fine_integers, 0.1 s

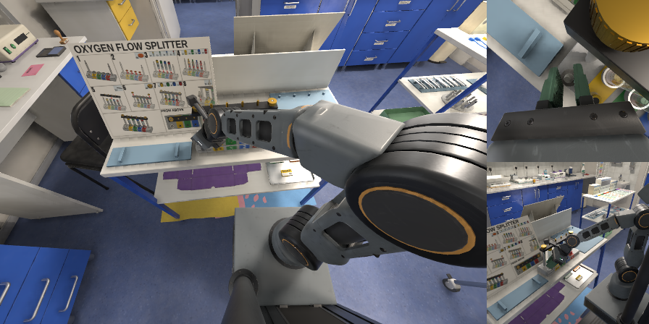R 363 301 66, 38 51 -77, 81 -59 0, 19. Base. Camera 8 166 495, 52 -1 -86, -1 -100 0
36301,30061,6569,-24055,-12207,-8702,1912,0,0,0

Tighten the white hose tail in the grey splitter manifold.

36346,30106,6592,-23794,-12569,-8597,12,5,0,-3
